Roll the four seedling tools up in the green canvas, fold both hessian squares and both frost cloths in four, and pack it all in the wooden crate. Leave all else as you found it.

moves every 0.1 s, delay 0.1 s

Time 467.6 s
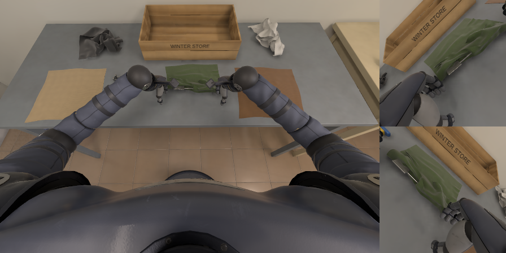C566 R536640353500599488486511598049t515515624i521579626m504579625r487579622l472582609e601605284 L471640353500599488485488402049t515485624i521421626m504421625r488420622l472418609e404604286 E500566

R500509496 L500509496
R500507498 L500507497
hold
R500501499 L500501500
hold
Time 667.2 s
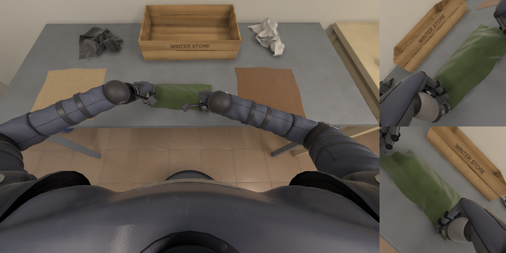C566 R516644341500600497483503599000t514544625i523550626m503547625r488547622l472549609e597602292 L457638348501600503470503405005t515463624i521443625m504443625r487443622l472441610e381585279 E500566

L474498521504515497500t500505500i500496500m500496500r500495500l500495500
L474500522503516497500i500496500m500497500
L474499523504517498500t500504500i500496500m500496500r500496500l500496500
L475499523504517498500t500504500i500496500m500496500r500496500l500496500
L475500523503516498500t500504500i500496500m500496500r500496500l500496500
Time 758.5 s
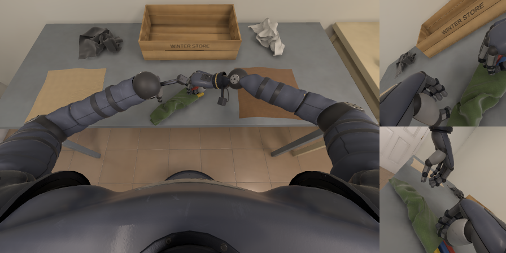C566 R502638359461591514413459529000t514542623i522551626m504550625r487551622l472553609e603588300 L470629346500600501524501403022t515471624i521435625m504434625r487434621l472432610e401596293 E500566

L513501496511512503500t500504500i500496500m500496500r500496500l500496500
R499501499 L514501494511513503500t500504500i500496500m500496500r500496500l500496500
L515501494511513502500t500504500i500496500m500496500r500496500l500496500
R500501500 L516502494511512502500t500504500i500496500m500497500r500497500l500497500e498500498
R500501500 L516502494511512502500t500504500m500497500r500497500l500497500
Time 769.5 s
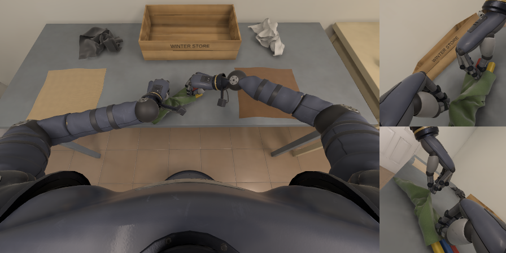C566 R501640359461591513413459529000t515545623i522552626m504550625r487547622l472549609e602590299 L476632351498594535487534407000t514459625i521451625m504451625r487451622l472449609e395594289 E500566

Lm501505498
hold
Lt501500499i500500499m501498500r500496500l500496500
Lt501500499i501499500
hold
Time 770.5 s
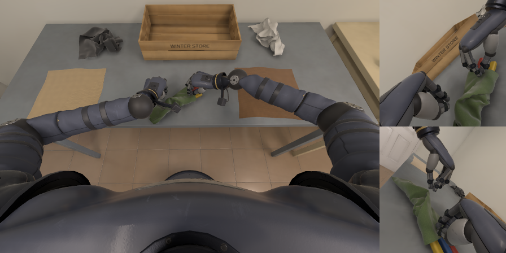C566 R503638360464592514414462533000t515541624i522554625m504554625r487553622l472555609e603587300 L471630352502595531481531407004t515463624i522444627m504444625r487445621l472442609e389588287 E500566

R506489502498507496500t500491500i499509500m500508500r500509500l500508500 L481488504496506497500t500509500i499491498m500491500r500490500l500492500
R505490502498507496500t500495500i499505500l500507500e505486505 L482489503496505498500t500502500i499497499m500497500r500495500l500496500
R505491503498508496500t501492500i499508500m500508500r500509500l500508500e503491503 L484491503497503499500t500510500i500489499m500490500r500490500l500490500
R505493503498509496500i500504500m500505500r500505500l500506500e502497500 L485492502498502499500t500503500i500496500m500497500r500496500l500496500
R505495503497509495500t500492500i500508500m500508500r500508500l500509500 L486493501498501500500t500510500i500490500m500490500r500490500l500490500
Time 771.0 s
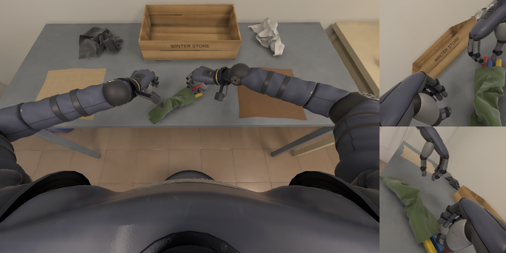C566 R506634361473595515416469545018t515530624i521564625m504564625r487565622l472565609e605581302 L463625354507597525475526407023t515472624i521434625m504434625r487434621l472432609e381579284 E500566

R505495503497509495500t500495500i500504500m500504500r500504500l500505500 L486494501498500500500t500504500i500497500m500497500r500496500l500496500
R504495504496510495500t500491500i500508500m500508500r500508500l500509500 L486495501498499500500t500511500i500490500m500490500r500490500l501490500
R504496504496510495500t500495500i500505500m500504500r500504500l500504500 L487495501498499500500t500503500i500497500m500497500r500497500l500497500
R504496504496510495500t500491500i500509500m500509500r500509500l500509500 L488495501498499500500t500510500i500490500m500490500r500490500l500491500
R504497504495511495500t500496500i500504500m500504500r500504500l500504500 L489496500498498501500t500503500i500497500m500497500r500497500l500497500
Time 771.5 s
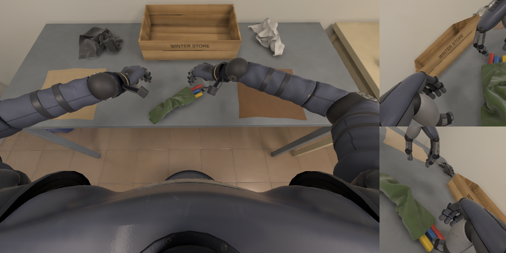C566 R509631364486598511425482564040t515519624i521575625m504575625r487575622l472577610e604582303 L454621354507598521476522406045t514483624i521423626m504423626r487422622l472421609e375572280 E500566

R504497504495511495500t500490500i500510500m500510500r500510500l501507500 L489496500498498501500t501510500i500490500m500490500r500490500l500490500
R504497504494511494500t500496500i500504500m500504500r500504500l501504500 L490496500498497501500t501503500i500498500m500497500r500497500l500497500
R504498504494511494500t500489500i500510500m500510500r500510500l501508500 L491498500498497501500t500508500i500493500m500492500r500492500l501495499
R503499503495510495500t500496500i500503500m500503500r500503500l500504500 L492499500498497501500t500504500i500497500m500497500r500497500
R502499503497507496500t500491500i500508500m500508500r500508500l500508498 L494500500499497501500t500505500i500495500m500496500r500496500
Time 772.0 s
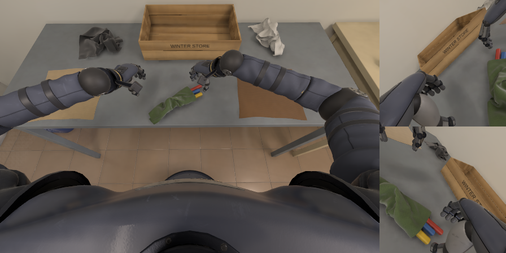C566 R512630365498600502439497579064t515507624i521586625m504586625r487587622l473588609e599582307 L449620354504598517480518404065t515493625i521413626m504413626r487412622l473412609e374570278 E500566

R502499502498505498500 L497500500499497500500t500503500
R501500501498503499500 L499500499
hold
hold
hold
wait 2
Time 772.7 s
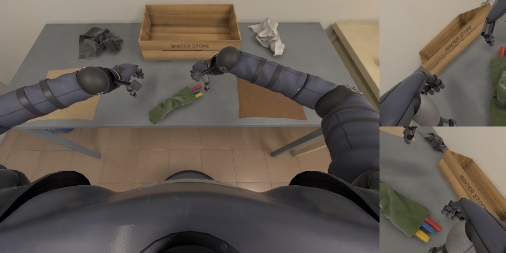C566 R512630366500600500443500582074t515502624i521592625m504591625r487592622l473594608e598581308 L448620354504599517483517403069t515496625i521411626m504411626r487411622l473411609e374570278 E500566

R500499499
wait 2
R500501500t500501500l500499500
R497507500500501500500
R494513499500503500500i500499500m500499500r500499500
R494518499500504500500
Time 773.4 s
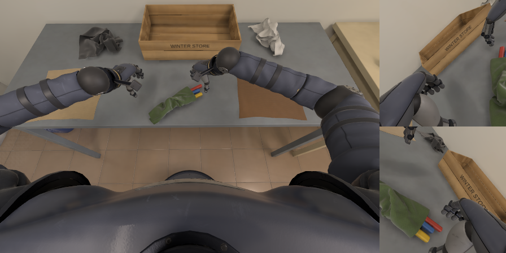C566 R511632366500600500444500583074t515502624i521591625m504591625r487592622l473593608e596583308 L448620354504599517483517403069t515496625i521411626m504411626r487411622l473411609e374570278 E500566

R495520500500503500500
R496519500
R499516500
R500513500
R500509500501500500500
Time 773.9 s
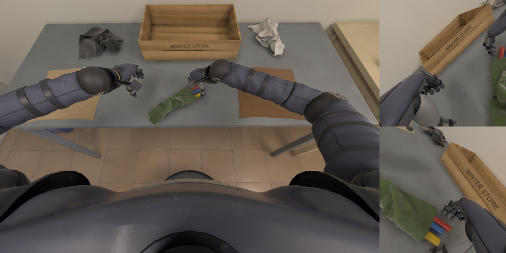C566 R509642366500600500447500585073t515503624i521591625m504591625r487591622l473593608e593588306 L448620354504599517483517403069t515496625i521411626m504411626r487411622l473411609e374570278 E500566

R500505499
R500503499
hold
hold
R500500500
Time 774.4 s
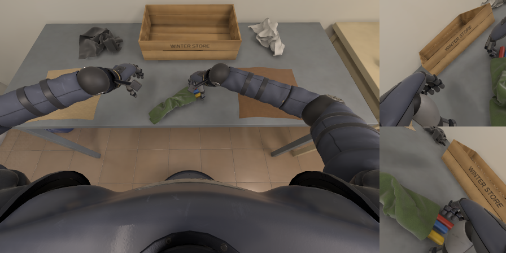C566 R509644365500600500447500585073t515503624i521591625m504591625r487591622l473593608e593589306 L448620354504599517483517403069t515496625i521411626m504411626r487411622l473411609e374570278 E500566

hold
Rt500501500i500498500r500497500l500497501
Rt500507500i500495500m500498500
Rt500503500i500498500m500497500l500498501
Rt501509500i500495500m500497500
Rt500502500i500498500m500496500r500497500l500497501
Rt500504500i500497500m500499500
Rt500501500i500497500m500496500r500497500l500495500
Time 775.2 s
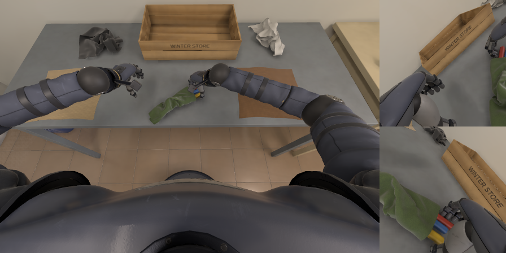C566 R509644365500600500447500585060t515510624i521585625m504586625r487587622l473588609e593589306 L448620354504599517483517403069t515496625i521411626m504411626r487411622l473411609e374570278 E500566

Rt500503500m500499500r500497500l500497500
Rt500509500i500495500m500497500r500495500l500496500
Rt499500500i500499500m500499500
Rt500506500i500495500m500497500
Rt500498500i500499500m500497500
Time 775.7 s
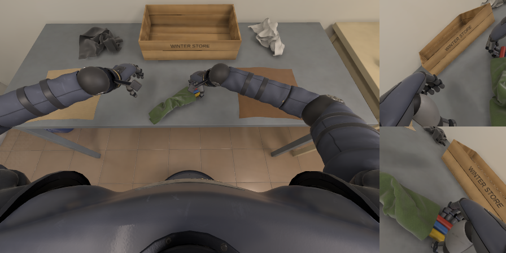C566 R509644365500600500447500585051t515515624i521580625m504583625r487581622l473582609e593589306 L448620354504599517483517403069t515496625i521411626m504411626r487411622l473411609e374570278 E500566

Rt500504500i500498500m500499500r500497500l500497500
Rt501511499i500494500m500497500
Rt501519496i500490499m500495499
Rt501519496i500489499m500495499r500496500l500497500
Rt500497500i501500500m500500501r500499500
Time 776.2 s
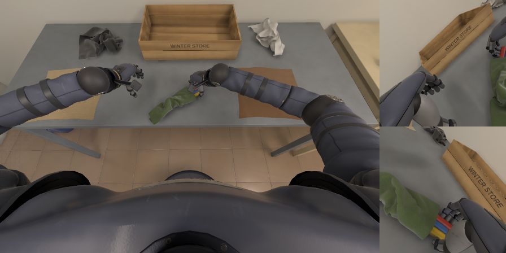C566 R509644365500600500447500585041t515522624i521578625m504579625r487578622l473579609e593589306 L448620354504599517483517403069t515496625i521411626m504411626r487411622l473411609e374570278 E500566

Rt500502500i500497500m500499500r500498499l500496500
Rt501510498i500493499m500497499
Rt501519497i499490499m500496499r500498499
Rt502521495i499489498m500496499
Rt501521495i499488498m500495499
Ri500487498m500494499l500499500
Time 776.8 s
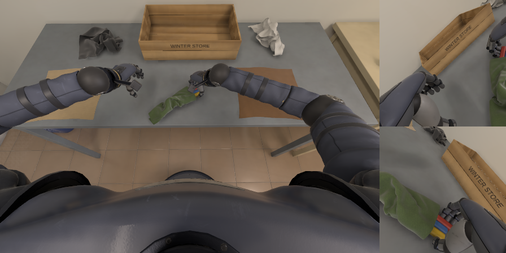C566 R509644365500600500447500585041t515522624i521578625m504578625r487578621l473575609e593589306 L448620354504599517483517403069t515496625i521411626m504411626r487411622l473411609e374570278 E500566

hold
hold
hold
hold
hold
hold
Rt501521495
hold
hold
hold
hold
hold
hold
hold
hold
hold
hold
hold
hold
hold
hold
hold
Rr501498500
hold
hold
Rr500498500
Ri499487498
hold
hold
hold
hold
hold
Ri500487498
hold
hold
hold
hold
hold
Rm501494499
hold
hold
hold
hold
hold
hold
Rt501518496i500489498m500495499r500498500
Rt501519495i500488498
Rt501521495i499487498
Ri499487498m500494499
hold
hold
Ri500487498
Rt502521494
hold
hold
hold
hold
Rt501521495
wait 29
Rt501521494
hold
hold
hold
hold
hold
hold
hold
hold
hold
hold
hold
hold
hold
hold
hold
hold
hold
hold
hold
hold
hold
hold
R503500502500501500500e502496502 L503501500500499501500t500501500i500499500m500498500r500499500l500499500
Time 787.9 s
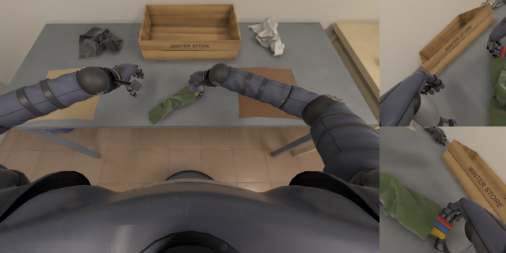C566 R509644365500600500447500585040t515522624i521578625m504578625r487578622l473574609e593589306 L448620354504599517483517403069t515496625i521411626m504411626r487411622l473411609e374570278 E500566

R507500505 L506503500501497500500t500503500i500497500m500497500r500497500l500498500
R511500507500502500500 L509505500500495500500l500497499
R513500508500502500500 L511506500500494500500t500503500i500497500m500497500r500497500l500496498
R514500509500502500500 L513506500500494500500
R513499509500503500500 L513506500500494500500t500502500i500498500m500498500r500498500l499495498e512510513
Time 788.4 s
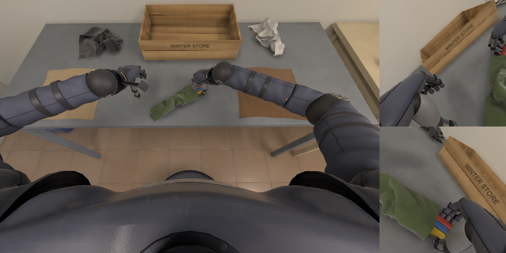C566 R514644369500600501450500586040t515522624i521578625m504578625r487578622l473574609e596587306 L452622354502598517490517402076t515499625i521407626m504408626r487407622l473409608e378575283 E500566

R513499508500503500500 L513506500500494500500e513509513
R514500508500503500500 L513505500500494501500t500502500i500498500m500498500r500498500l499495498
R514500507500503500500 L514506499500494501500
R514500507500503500500 L514506499499494500500m500498500r500498500
R514500507500504500500 L514506500499494500500t500501500
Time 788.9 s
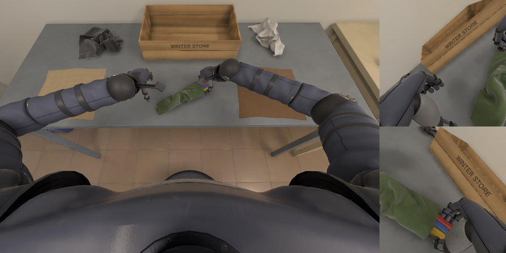C566 R522644373500600500454500589040t515522624i521578625m504578625r487578622l473574609e599586305 L460626354500599517502517401082t515502625i521405626m504405626r487405622l473405607e386582290 E500566

R514500507500504500500 L515505500499495500500i500499500l499497499
R514500506500504500500 L515505500499495500500
R514500506500504500500 L515505500499495500500t500501500m500499500r500499500l500498499
R513500506500503500500 L514505500499495500500
R512500505500503500500 L513504500499496500500
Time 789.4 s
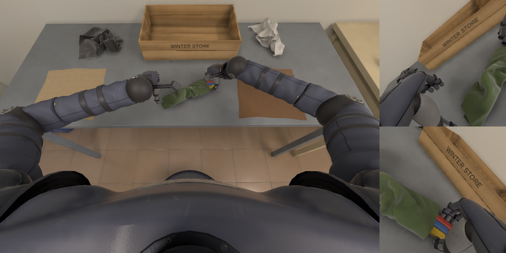C566 R529644377500600500461500592040t515522624i521578625m504578625r487578622l473574609e601585303 L468629354498599515512515402084t515503625i521404626m504404626r487403622l472403606e396588295 E500566

R510500504500503500500 L510503500499497500500
R507500502500502500500 L507502500499498500500
R503500501
L501500500
hold
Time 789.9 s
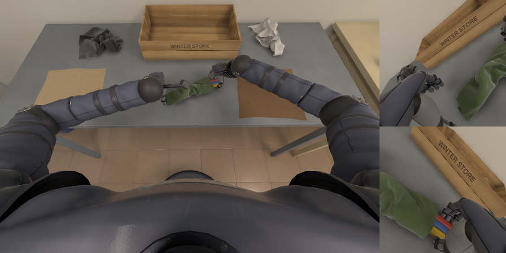C566 R533644379500600500464499593040t515522624i521578625m504578625r488578622l473574609e602585303 L472630354498599513516513402085t515503624i521404626m504403626r487403622l472403606e400590297 E500566

hold
hold
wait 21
L503503501498496499500
L506506502496493499500i500499500e512503508
L509510503494491499500t500494501i500502500m500501500
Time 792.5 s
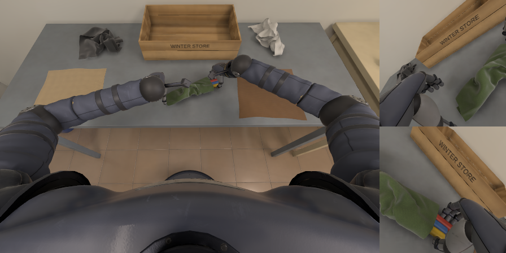C566 R533644379500600501464499593040t515522624i521578625m504578625r487578622l473574609e602585303 L473631354498599510522510403085t515503624i521403626m504403626r487403622l472403606e402590299 E500566

L511512504493489498500t500499500i500501500r501501500
L510514503493490498500t500494501i500502501
L507515503495492499500t500501500i500500499r500501500
L504515502t500496501i500503500m500501500l500501501
L502514501t500502499i500500499r500501500l500499500
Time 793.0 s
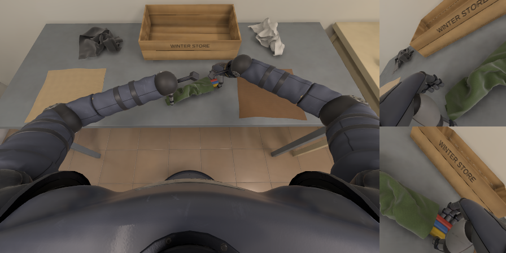C566 R533644379500600500464499593040t515522624i521578625m504578625r487578622l473574609e602585303 L478639356500600500537500407079t515499625i521406626m504404626r487404622l472403606e412595302 E500566

L501512500500500500500t500499500i499500500l500501501
L501510500t500492501i500504501m500503500r500501500
L501508500t501500500i500502500m500501500
L500505500t500494500i500504500m500502500
Lt500488499i500507500m500503499
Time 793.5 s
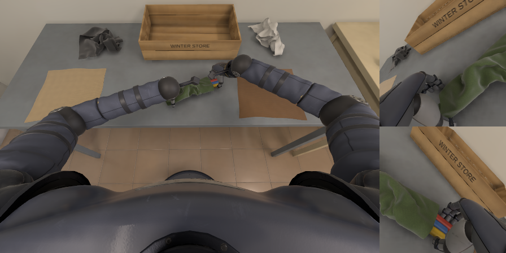C566 R533644379500600500464499593040t515522624i521578625m504578625r487578622l473574609e602585303 L478644356500600500537500407072t515495626i521409626m504407626r487405622l473405607e412597300 E500566

Lt500505499i500496500m500499500
Lt500507499i500497500m500501500r500503500l500501501
L500500500i500497499
Lt500499500i500502500m500504500r500503500l500503501
Lt500501500i500499500m500501500r500504500
Lt500494500i500502500m500502500l500502501
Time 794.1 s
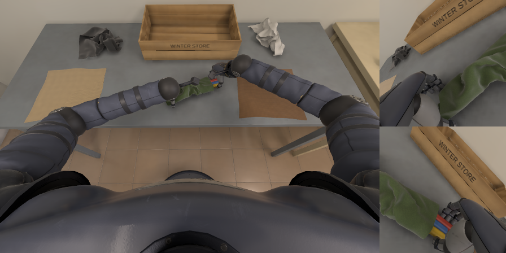C566 R533644379500600500464499593040t515522624i521578625m504578625r487578622l473574609e602585303 L478644356500600500537500407073t515497625i521409626m504409625r487408622l473407608e412597300 E500566

Lt500499500
Lt500495500m500502500
Lt500486499i500507500m500505499
Lt500499500i500503500m500503500r500503500l500503501
Lt500498500i500503500m500503500r500507500l500504501
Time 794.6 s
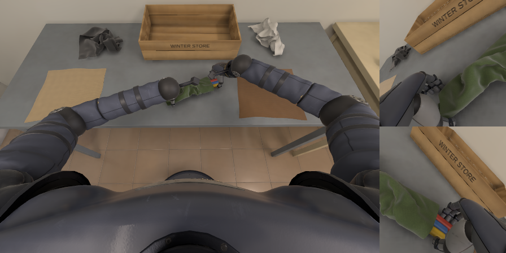C566 R533644379500600500464499593040t515522624i521578625m504578625r487578622l473574609e602585303 L478644356500600500537500407061t515489625i521413626m504413625r488411622l473409609e412597300 E500566

Lt500503500i500502500m500503501r500503500
Lt500493499i500503500m500501500r500505500l500506500
Lt500499500m500503500l500501499
Lt500497500i500503500r500506500l500505499
Lt501489498i500507499m500506499r500505500l500505500
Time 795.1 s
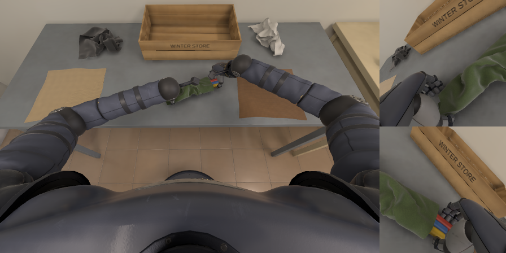C566 R533644379500600500464499593040t515522624i521578625m504578625r487578622l473574609e602585303 L478644356500600500537500407053t515485624i521418626m504417625r488419622l473416609e412597300 E500566

Lt501479496i500512499m500507499r500504500
Lt501480496i500512499m500508499r500504500l500504500
Lt501489498i500508499m500507499r500506500l500506500
Lt500498500m500505500r500506500l500506500
Lt499504502i500499500m500502500r500503500l500503500
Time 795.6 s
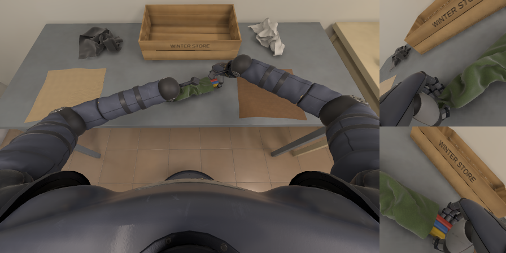C566 R533644379500600500464499593040t515522624i521578625m504578625r487578622l473574609e602585303 L478644356500600500537500407019t516464621i521432624m504428624r488427622l473425609e412597300 E500566

Lt499511503i500496501m500498501r500499500l500498500
Lt499515503i500494501m500496501r500496500l500496500
Li500495501m500497501
hold
Lt500499500i500502500m500503500r500502500l500502500
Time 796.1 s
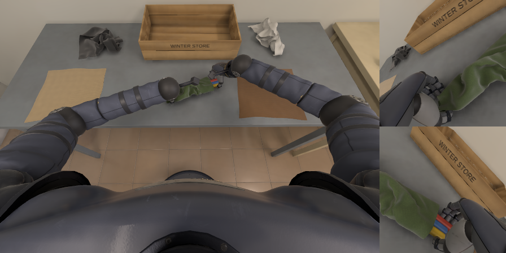C566 R533644379500600500464499593040t515522624i521578625m504578625r487578622l473574609e602585303 L478644356500600500537500407037t515478624i521427625m504426625r488426622l473424609e412597300 E500566

Lt500491499i500504500m500502500r500506500l500506500
Lt501483497i500507499m500503499l500505500
Lt502478495i500510498m500505499r500504500l500504500
Li500509498m500506499r500503500l500503500
Lt501490497i500507499m500505499r500504500l500504500
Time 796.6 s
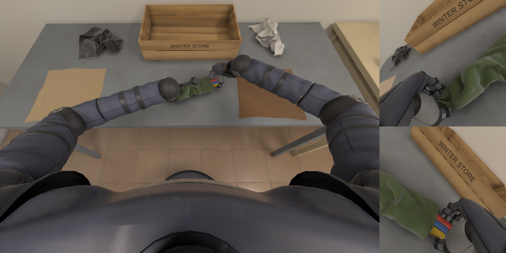C566 R533644379500600500464499593040t515522624i521578625m504578625r487578622l473574609e602585303 L478644356500600500537500407012t516460621i521436624m504431624r488432622l473430609e412597300 E500566

Lt500495498i500505499m500504499r500504500l500504500
Lt500497499m500504499r500504500l500504500
Lt500497499i500504499m500503500r500503500l500503500
Lt500494498i500505499m500503500r500503500l500503500
Lt500493498i499506499m500503500
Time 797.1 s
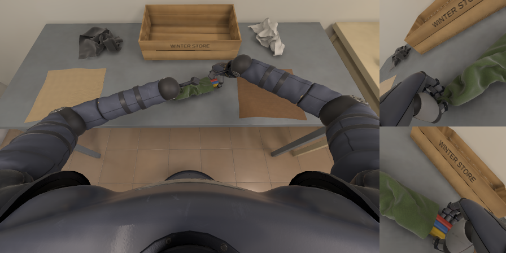C566 R533644379500600500464499593040t515522624i521578625m504578625r487578622l473574609e602585303 L478644356500600500537500407000t517454619i521440624m504438623r488438622l472436609e412597300 E500566

Lr500502500l500502500
Lt501493498i499508498m500503500r500502500l500502500
Lt501492497r500503500l500503500
Li500509497m500503499
Lt501491496i500510497m500503499r500502500l500502500
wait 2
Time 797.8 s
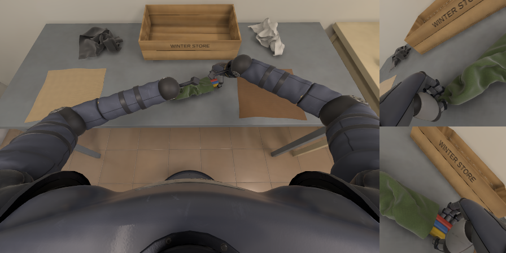C566 R533644379500600500464499593040t515522624i521578625m504578625r487578622l473574609e602585303 L478644356500600500537500407000t516453620i521440625m504442623r488443622l472441609e412597300 E500566

Lm500503499r500501500l500501500
Lt501490496
Li500510496
Li500511496
hold
Lt501490496r500501500
hold
Ll500501500
hold
Lm500503499
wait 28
L498500500
R501500500 L496499500500501500500
R502500500500501500500 L495499500500502500500
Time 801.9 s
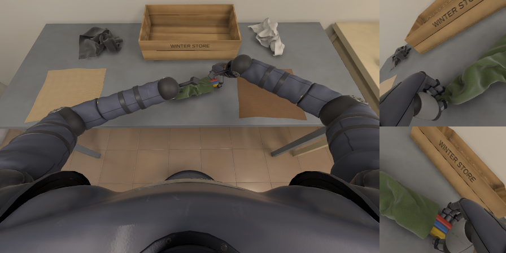C566 R533644379500600500464499593040t515522624i521578625m504578625r487578622l473574609e602585303 L477644356500600500536500407000t516452620i522439625m504442624r488444622l472442609e411597300 E500566

R502500501 L494498500500502500500
R503500501 L493497500500502500500
R503500501500501500500 L492497500500502500500e490493499
R503500501 L492497501500503500500
R502500500 L493497500500503500500
